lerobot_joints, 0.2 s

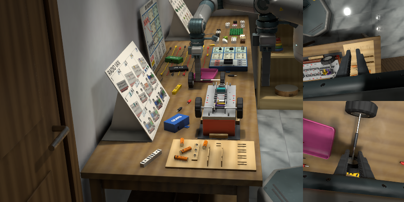R joints 98 58 -109 119 88 -77 81, 515 -314 53, 0 0 -100, 34 94 0, 26. L joints 115 70 -94 113 106 -104 25, 488 420 267, 0 0 -100, 35 94 0, 16. Torso joints 608. Base. Camera 1076 1739 760, -14 -92 -36, -98 18 -6
{"right_j1.pos": 98.0, "right_j2.pos": 57.6, "right_j3.pos": -108.9, "right_j4.pos": 119.0, "right_j5.pos": 87.8, "right_j6.pos": -77.5, "right_j7.pos": 80.6, "right_grip.pos": 20, "left_j1.pos": 114.9, "left_j2.pos": 69.5, "left_j3.pos": -94.0, "left_j4.pos": 113.5, "left_j5.pos": 105.8, "left_j6.pos": -104.0, "left_j7.pos": 24.8, "left_grip.pos": 12, "t1.pos": 608.0, "forward.pos": 0.0, "left.pos": 0.0, "turn_left.pos": 0.0}

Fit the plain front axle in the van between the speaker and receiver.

{"right_j1.pos": 97.6, "right_j2.pos": 57.6, "right_j3.pos": -109.2, "right_j4.pos": 119.0, "right_j5.pos": 87.2, "right_j6.pos": -76.9, "right_j7.pos": 80.8, "right_grip.pos": 20, "left_j1.pos": 114.9, "left_j2.pos": 69.6, "left_j3.pos": -94.1, "left_j4.pos": 113.5, "left_j5.pos": 105.8, "left_j6.pos": -103.9, "left_j7.pos": 24.8, "left_grip.pos": 12, "t1.pos": 608.3, "forward.pos": -0.1, "left.pos": 0.1, "turn_left.pos": 0.0}
